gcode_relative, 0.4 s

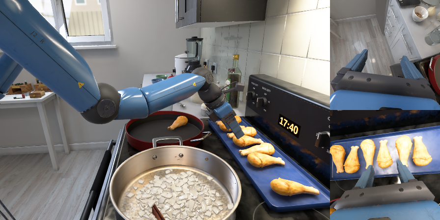R 635 -535 71, 36 -43 -83, -76 -64 0, 64. L 536 213 219, 66 10 -75, 16 -99 0, 94. Base. Camera -43 -671 388, 80 49 -34, 52 -86 -3

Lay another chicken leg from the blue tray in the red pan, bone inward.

T1 G91 G1 X11.4 Y-13.7 Z-26.2 A0.0 B0.0 C-0.3 S64.2
